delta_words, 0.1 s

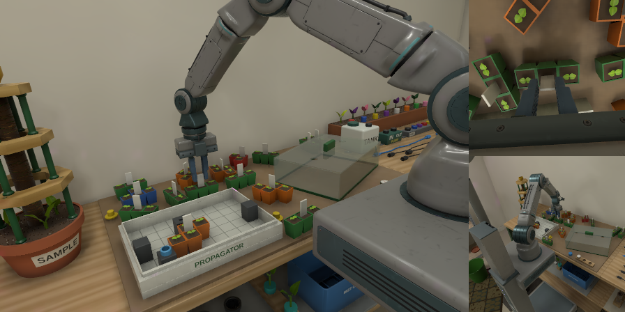R -127 343 801, 0 100 1, 91 0 41, 22. Camera 1206, -2 34 94, 100 7 0

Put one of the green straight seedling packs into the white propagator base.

R down 5 tipaway 0 close 2
